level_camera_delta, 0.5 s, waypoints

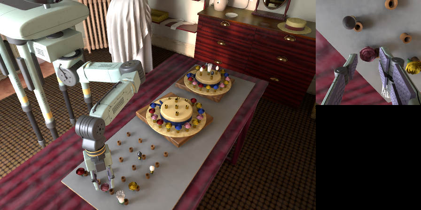R -188 758 486, 6 99 -16, 93 0 38, 38. Base. Camera 1639, 1 63 78, 100 -1 0

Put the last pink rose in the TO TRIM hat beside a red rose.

R500517500 B500500500
